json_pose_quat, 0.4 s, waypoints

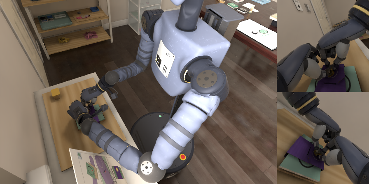R 483 -95 51, 31 1 -95, 95 7 31, 0, tips 15 43 124, 16 53 125, 6 45 63, -10 42 56, -22 42 51. L 509 -97 62, -5 -56 -83, -46 75 -48, 23, tips 16 -21 124, 15 -74 125, 6 -43 75, -10 -40 67, -21 -39 60. Base. Camera 444 496 821, -26 -60 -76, -93 36 3
{"right": {"position": [0.483, -0.095, 0.051], "rotation": [0.110, 0.674, 0.722, 0.112], "gripper": 0.000, "thumb": [0.015, 0.043, 0.124], "index": [0.016, 0.053, 0.125], "middle": [0.006, 0.045, 0.063], "ring": [-0.010, 0.042, 0.056], "little": [-0.022, 0.042, 0.051]}, "left": {"position": [0.509, -0.097, 0.062], "rotation": [0.094, 0.219, -0.930, 0.279], "gripper": 0.023, "thumb": [0.016, -0.021, 0.124], "index": [0.015, -0.074, 0.125], "middle": [0.006, -0.043, 0.075], "ring": [-0.010, -0.040, 0.067], "little": [-0.021, -0.039, 0.060]}, "base": [0.000, 0.000, 0.000]}

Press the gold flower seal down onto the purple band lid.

{"right": {"rotation": [0.109, 0.674, 0.722, 0.112], "thumb": [0.015, 0.038, 0.124], "index": [0.016, 0.057, 0.125], "ring": [-0.010, 0.041, 0.056], "little": [-0.021, 0.042, 0.051]}, "left": {"position": [0.509, -0.097, 0.058], "rotation": [0.095, 0.219, -0.930, 0.279], "gripper": 0.026, "thumb": [0.014, -0.018, 0.124], "index": [0.015, -0.075, 0.125], "ring": [-0.010, -0.040, 0.066]}}
